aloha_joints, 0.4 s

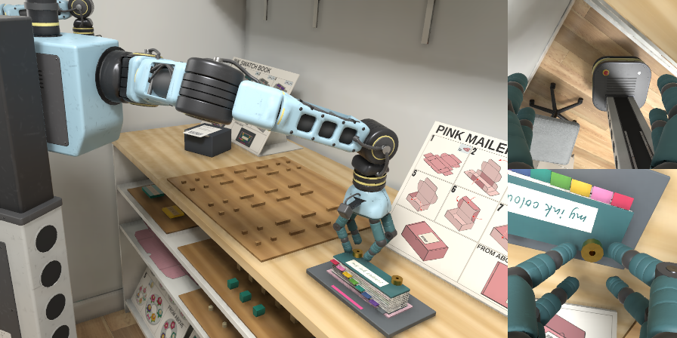R joints 77 130 -100 84 103 -68 -121, 105 -706 66, 7 -2 -100, 32 95 0, 27, tips 19 -22 131, 19 22 131, -19 22 131, -19 -21 131. L joints 109 59 -91 114 -75 100 -34, 416 222 237, 0 0 -100, 0 -100 0, 112, tips 19 66 131, 19 -66 131, -19 -66 131, -19 66 131. Torso joints 659. Base. Camera -737 -813 538, 86 35 -36, 39 -92 4
[1.897, 1.030, -1.589, 1.994, -1.307, 1.739, -0.586, 1.00, 0.019, 0.066, 0.131, 0.019, -0.066, 0.131, -0.019, -0.066, 0.131, -0.019, 0.066, 0.131, 1.342, 2.272, -1.740, 1.464, 1.805, -1.182, -2.111, 0.24, 0.019, -0.022, 0.131, 0.019, 0.022, 0.131, -0.019, 0.022, 0.131, -0.019, -0.021, 0.131, 0.659, 0.000, 0.000, 0.000]

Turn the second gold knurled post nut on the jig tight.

[1.897, 1.030, -1.589, 1.994, -1.307, 1.739, -0.586, 1.00, 0.019, 0.066, 0.131, 0.019, -0.066, 0.131, -0.019, -0.066, 0.131, -0.019, 0.066, 0.131, 1.391, 2.276, -1.744, 1.460, 1.809, -1.247, -2.735, 0.24, 0.019, -0.022, 0.131, 0.019, 0.022, 0.131, -0.019, 0.022, 0.131, -0.019, -0.021, 0.131, 0.659, 0.000, 0.000, 0.000]
